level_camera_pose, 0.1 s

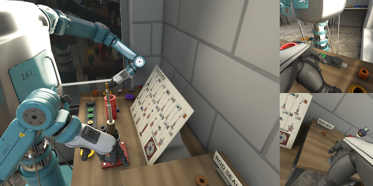R -95 409 328, 2 99 14, 99 0 -16, 72, tips 15 -12 123, 16 105 124, 6 44 74. L -168 522 959, -53 78 33, 54 0 84, 50, tips 15 -3 124, 15 -90 125, 6 -44 74. Base. Camera 1329, 0 51 86, 100 0 0
R476602332502599514599500484072t500500500i500500500m500500500 L458630490447578533554500584050t500500500i500500500m500500500 B500500500

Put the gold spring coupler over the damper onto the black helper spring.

L457638498453581536561500580050m499500500
